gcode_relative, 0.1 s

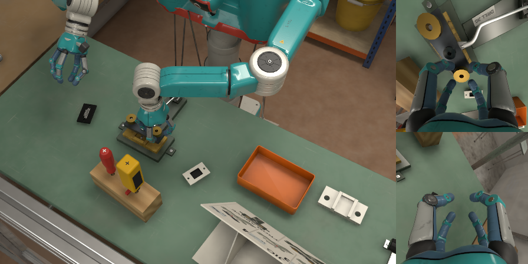R 530 -236 171, 71 6 -70, 15 -99 6, 42, tips 0 -28 123, 28 0 123, 0 28 123, -28 0 123. L 514 42 84, 0 1 -100, -97 -24 0, 40, tips 0 27 123, 27 0 123, 0 -26 123, -26 0 123. Base. Camera 1050 482 1130, -47 -27 -84, -48 88 -2

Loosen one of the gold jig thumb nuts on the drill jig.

T1 G91 G1 X0.0 Y0.0 Z0.0 A0.0 B0.0 C0.0 S42.7
T2 G91 G1 X0.2 Y0.4 Z0.0 A0.0 B0.0 C-12.9 S32.1
T2 M100 (thumb) 0.0 -2.5 0.0
T2 M100 (index) -2.1 0.0 0.0
T2 M100 (middle) 0.0 2.2 -0.1
T2 M100 (ring) 2.2 0.0 -0.1
